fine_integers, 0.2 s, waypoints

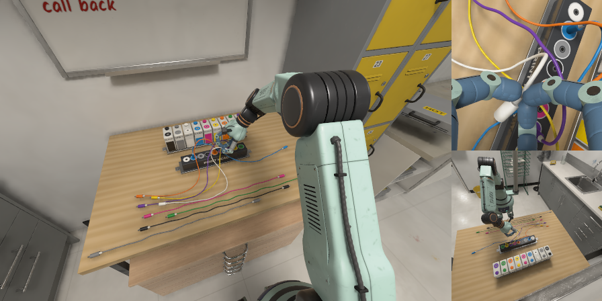R 565 31 134, 9 55 -83, 100 -6 6, 3, tips 0 -14 132, 3 3 132, -8 5 131. Base. Camera 49 184 647, 68 -23 -70, -32 -95 0
56548,3069,13410,-19547,-18748,-6540,258,0,-1357,13239,344,290,13196,-816,542,13098,0,0,0

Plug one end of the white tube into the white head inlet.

58774,9706,14410,-18058,-18524,-7812,0,0,-830,12942,-320,-112,12685,-353,162,12722,-33,4,0
